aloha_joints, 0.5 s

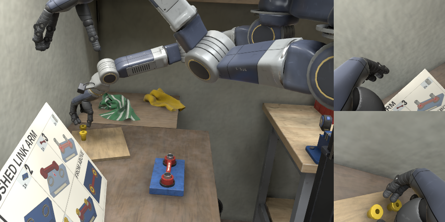R joints 40 74 -96 51 51 -49 54, 679 -359 948, 0 1 -100, 90 -43 -1, 37, tips 15 21 124, 24 73 126, 7 73 125, -10 40 66, -22 39 59. L joints -49 87 36 65 -57 -98 0, 587 -23 1293, 0 0 -100, -100 0 0, 96, tips 15 12 123, 21 -106 124, 4 -106 125, -13 -107 122, -28 -104 102. Torso joints 692. Base. Camera 355 652 1415, 1 -93 -37, -100 -3 4
[-0.861, 1.519, 0.630, 1.140, -0.990, -1.716, -0.005, 1.00, 0.015, 0.012, 0.123, 0.021, -0.106, 0.124, 0.004, -0.106, 0.125, -0.013, -0.107, 0.122, -0.028, -0.104, 0.102, 0.697, 1.292, -1.684, 0.897, 0.899, -0.853, 0.942, 0.39, 0.015, 0.021, 0.124, 0.024, 0.073, 0.126, 0.007, 0.073, 0.125, -0.010, 0.040, 0.066, -0.022, 0.039, 0.059, 0.692, 0.000, 0.000, 0.000]

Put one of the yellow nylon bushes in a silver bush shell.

[-0.861, 1.520, 0.630, 1.140, -0.990, -1.716, -0.005, 1.00, 0.015, 0.012, 0.123, 0.021, -0.106, 0.124, 0.004, -0.106, 0.125, -0.013, -0.107, 0.122, -0.028, -0.104, 0.102, 0.693, 1.287, -1.686, 0.886, 0.889, -0.841, 0.943, 0.39, 0.015, 0.021, 0.124, 0.024, 0.073, 0.126, 0.007, 0.073, 0.125, -0.010, 0.040, 0.065, -0.021, 0.039, 0.059, 0.692, 0.000, 0.000, 0.000]
